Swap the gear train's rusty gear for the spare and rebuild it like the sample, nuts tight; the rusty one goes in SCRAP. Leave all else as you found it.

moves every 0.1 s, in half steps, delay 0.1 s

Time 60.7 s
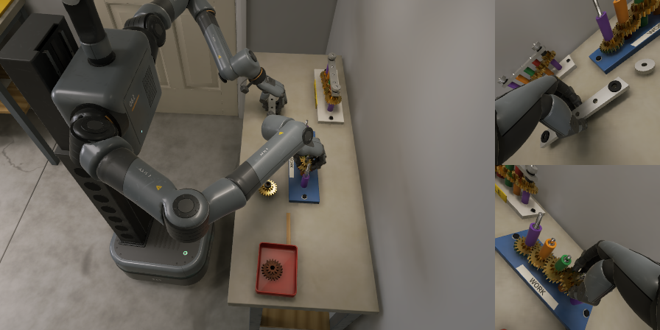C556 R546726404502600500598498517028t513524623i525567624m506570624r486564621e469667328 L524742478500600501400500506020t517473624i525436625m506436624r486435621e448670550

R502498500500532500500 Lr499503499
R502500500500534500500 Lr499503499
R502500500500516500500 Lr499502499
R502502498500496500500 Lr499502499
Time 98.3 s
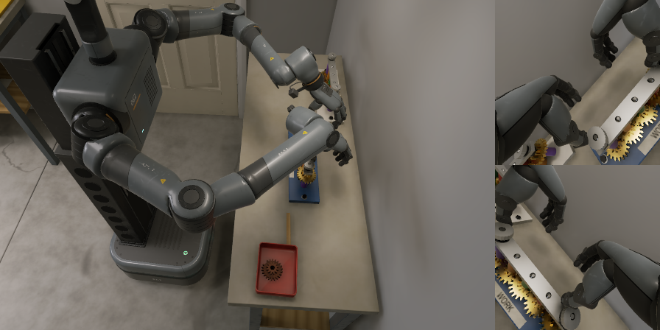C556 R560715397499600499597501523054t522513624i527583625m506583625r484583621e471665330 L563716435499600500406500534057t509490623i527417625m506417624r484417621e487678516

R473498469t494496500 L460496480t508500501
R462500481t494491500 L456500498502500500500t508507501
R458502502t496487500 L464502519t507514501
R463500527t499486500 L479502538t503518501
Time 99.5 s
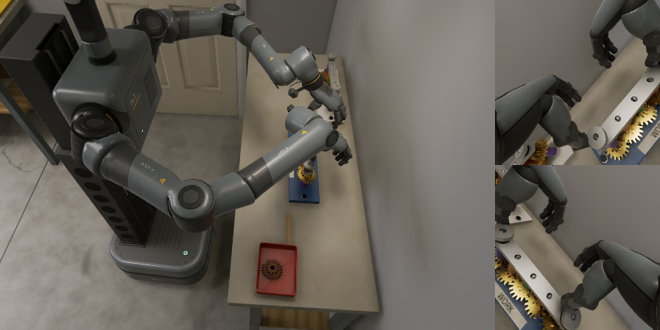C556 R560715397500600499597500523055t521511623i527583625m506583625r484583621e471665330 L563716435500600500406500534061t508494622i527417625m506417624r484417621e487677516

R473500465500500500500t495499500 L460498476500500500500t510496501
R462502479t495494500 L456500494t511505501
R458502502t496489501 L464502517t509512501
R462500525t499487501 L475504538t504515501
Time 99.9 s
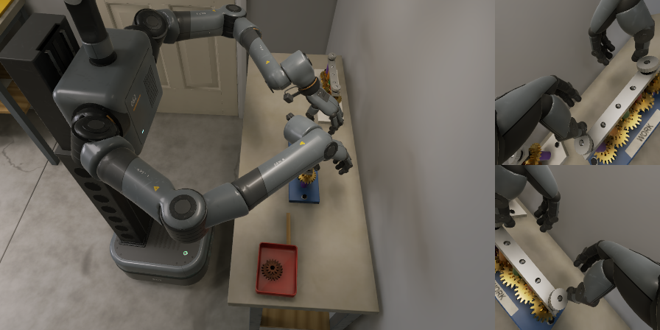C556 R556715390500600499598500522048t515518623i527583625m506583625r484583621e466664325 L557715430500600500407500536044t519478623i527417625m506417624r484417621e486678518

R467498527t501490500 L476504544500498500500t500516501
R470500519t503494500 L475504538t495514500
R481502508t503498500 L484502523500498500500t494508500
R492500497500498502500t502503500 Lt495499500
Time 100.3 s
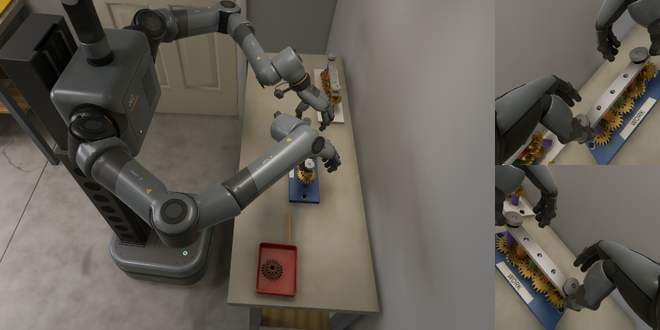C556 R549715394500600499597500523060t515506623i527583625m506583625r484583621e465664323 L552716438500600500406500534061t521494624i527417625m506417624r484417621e482678524

R497500492 L499500494t497495500
R499500492500500500500t501504500 L501500492500502500500t498494500
R498500496 L500500496
R498500500500502500500 Lt500498500
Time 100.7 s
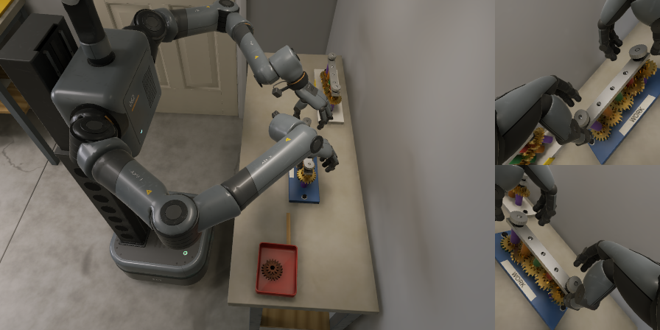C556 R549715393500600499597501523056t517510623i527583625m506583625r484583621e465663323 L552716437500600500406500534057t517491624i527417625m506417624r484417621e482678524

R500500502
L500500502
R502500502 L502500500
R516500505 L514502495
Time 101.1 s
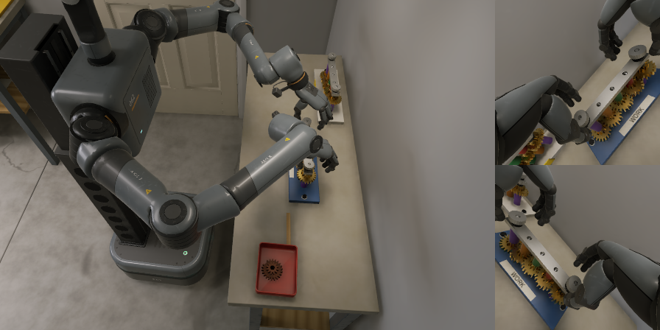C556 R549715393500600499597501522056t517510623i527583625m506583625r484583621e465663323 L552716437500600500406500535056t517490624i527417625m506417624r484417621e482678524

R527502508 L527502492
R527502516 L530502501
R522502524 L531500509t500495500
R526502522t501510501 L536500507t500491500
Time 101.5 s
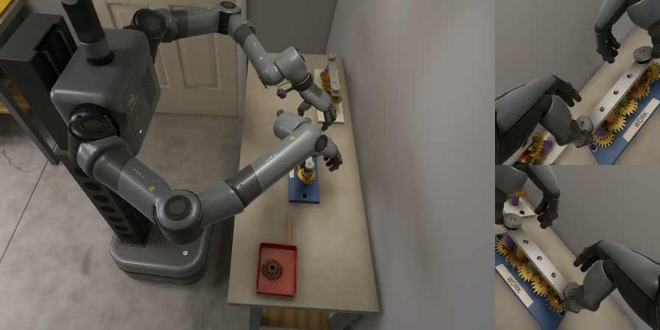C556 R552715395499600499597501522065t516501623i527583625m506583625r484583621e469664327 L556716437500600500406500535065t517499623i527417625m506417624r484417621e484678521

R537502513t501513501 L538502497t500487500
R547502496t499515501 L538502475t502485500
R546504476t497515500 L530500456t504485500
R522502454 L499498446t505490500
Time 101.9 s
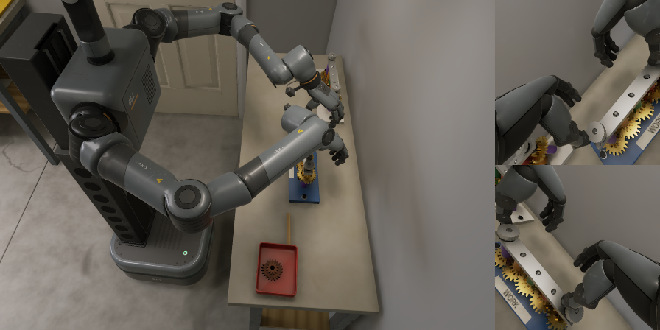C556 R560715399499600498597501522054t518512624i527583625m506583625r484583621e472665332 L563716436500600500406500535055t514489623i527417625m506417624r484417621e487678516

R492498449t499499500 L468498455t503498501e509498485
R468494473t500494500 L457496492t500504501
R457496506 L461498529t499506501
R464500523 L478502542t499505500
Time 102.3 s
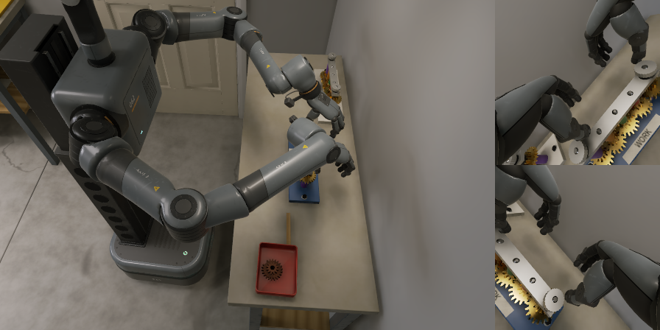C556 R557715390500600499598500522052t516514624i527583625m506583625r484583621e467664326 L557716429500600500406500535051t518485624i527417625m506417624r484417621e486678517

R475502532500498500500t502496500 L496502544t497506500
R488500541t506496500 L511502539t494505499
R504500545t508500500 L523502538t491503499
R521500540t510505501 L536502529t490498499
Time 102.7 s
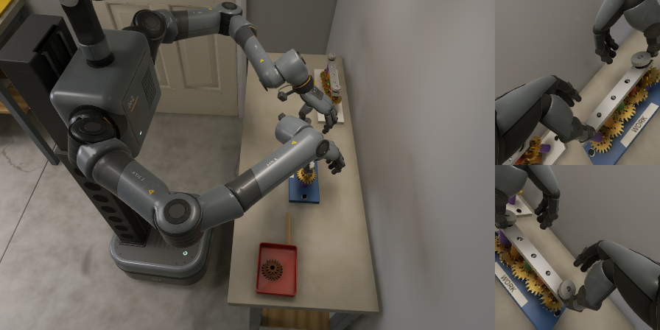C556 R553715394500600499597500523064t511502623i527583625m506583625r484583621e468664327 L555716434500600500406500535062t524496624i527417625m506417624r484417621e484678521

R536500527t509511501 L543502512500500500500t489491500
R550502502t504514500 L546502482t493487500
R546506474t501509500 L532504453t497490500
R518500451500502500500t497502500 L497498444t503497500
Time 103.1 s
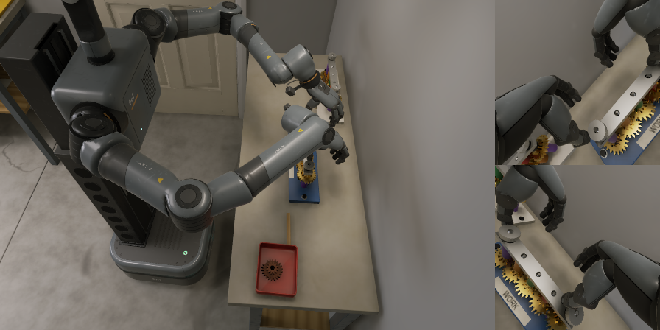C556 R561715399500600498597501524055t521512624i527583625m506583625r484583621e472665332 L563716437499600499406500533056t512490623i527417625m506417624r484417621e487678516

R489494447t496498500 L466494455500502498500t505501500
R466494473 L457496492
R457498504 L463500527500500500500
R466502523 L480502540
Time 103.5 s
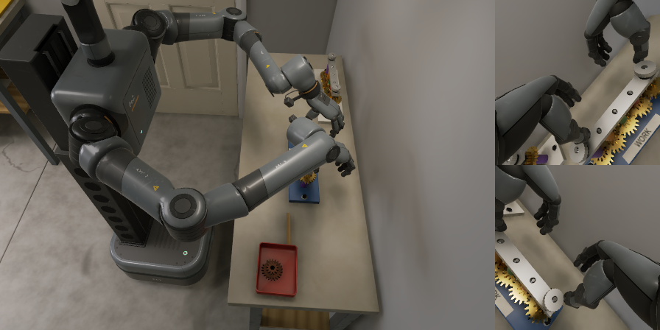C556 R557715390500600498597500522054t516512623i527583625m506583625r484583621e467664326 L557716429500600500406500535054t517488623i527417625m506417624r484417621e486679516

R475502534 L494502544
R488500541t505497501 L510500543t494503500e488488523
R502500546t508500501 L525500540t491502500
R520500542500498500500t509505501 L535500531t490498500
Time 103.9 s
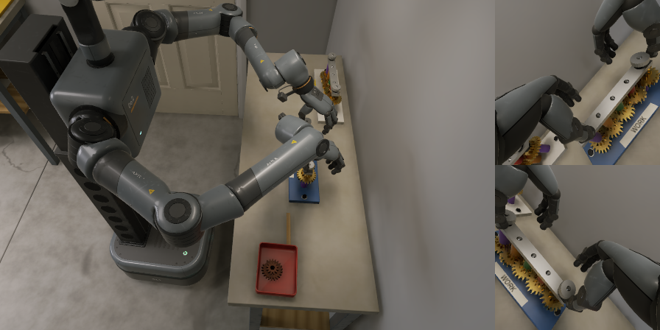C556 R552715394500600498597501522063t511503623i527583625m506583625r484583621e468664327 L555716434500600500406500535062t524496623i527417625m506417624r484417621e484678521

R538500527t509511501 L543502518500500500500t489490500
R550502502t504514501 L539502513t491485500
R544504474502502500500t501511500 L519502510t497488500
R518498453t497502500 L481498508t502497500
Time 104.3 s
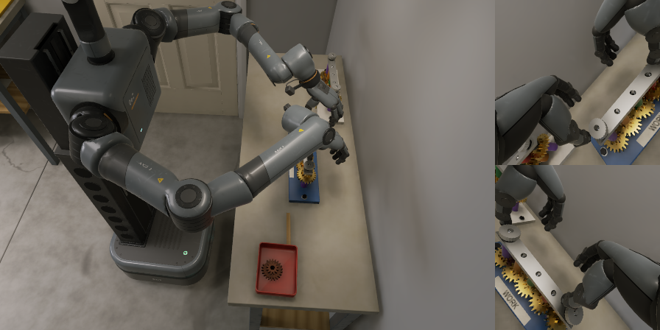C556 R560715399499600498597501524055t521511624i527583625m506583625r484583621e472665332 L562716440499600500406499534056t512489623i527417625m506417624r484417621e484677521

R488494449500502498500t496498500 L453494508t505501500
R466496473 L463496509
R458500502
R466504519500500502500 L502502502t501501500
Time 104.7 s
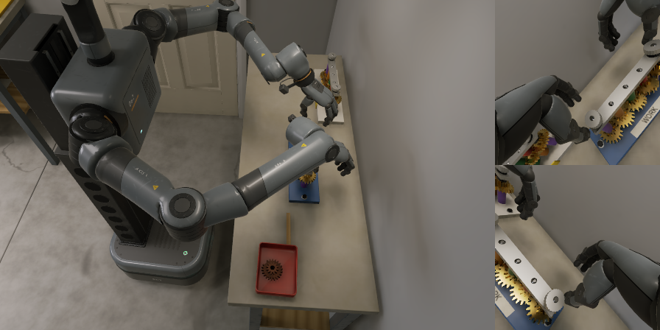C556 R558715390501600499597500522054t517513624i527583625m506583625r484583621e468665327 L556716441500600500406500534055t516488623i527417625m506417624r484417621e482677524

R477504532t503496500 L502502504
R486500541t506496500
R498498546t509499500 L497498508
R517498540t512505501
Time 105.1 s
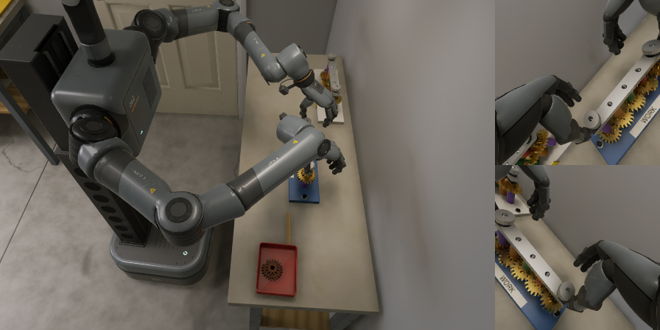C556 R553715394499600498597501523064t510502622i527583625m506583625r484583621e468664327 L556716440500600500406500535055t517489623i527417625m506417624r484417621e482677524

R532498529500500498500t511511501 L503502506
R526500522t505514500
R502502518t500512500 L504504496
R472500502t497504500 L499500494
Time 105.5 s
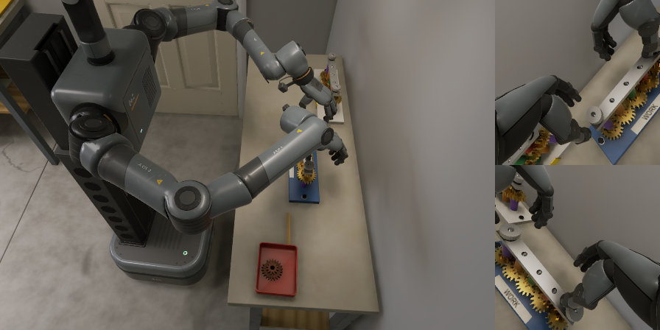C556 R557715401500600498597501523055t522511623i527583625m506583625r484583621e472664332 L556716443499600500406500534055t517489623i527417625m506417624r484417621e481677525

R453496486t495499500 L497496494
R465498485
Rt497497500
hold
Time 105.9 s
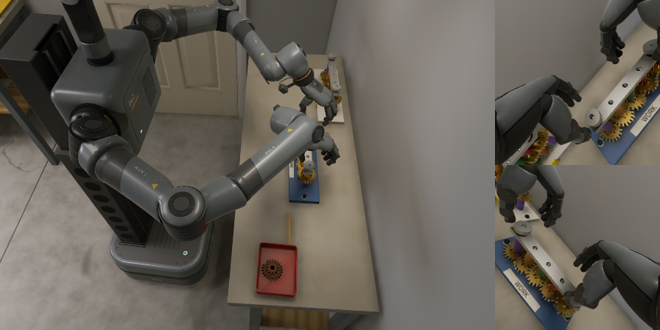C556 R550715399501600498597500523054t518512623i527583625m506583625r484583621e468663327 L556716441500600500406500534055t517489623i527417625m506417624r484417621e482677524

R504502504 L502502502
R500498504 L498500504
R498498502
R499498488
